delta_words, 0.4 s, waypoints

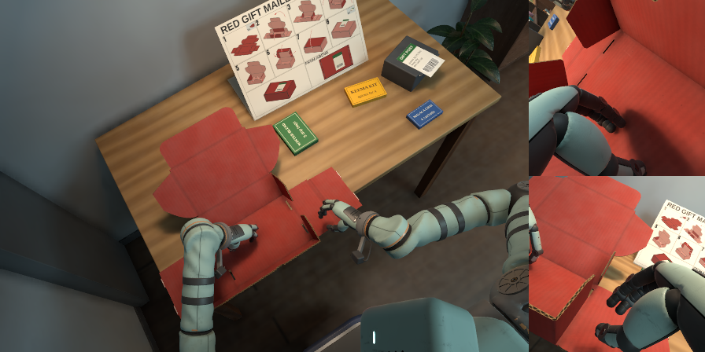R 43 957 314, -47 88 3, -46 -27 85, 21, tips 13 25 103, 18 57 104, 3 59 105. L -179 1012 281, -14 99 -2, -82 -13 -55, 42, tips 13 -11 104, 18 -63 105, 3 -69 105. Base. Camera 1811, -11 90 42, 99 12 0

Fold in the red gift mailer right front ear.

R right 9 up 23 away 17 ccw 25 tipright 8 open 14t500492501i500505501m500503501 L left 2 down 13 near 1 tipnear 1 tipleft 1 open 11t500500500i500480499m501499502 B500500500
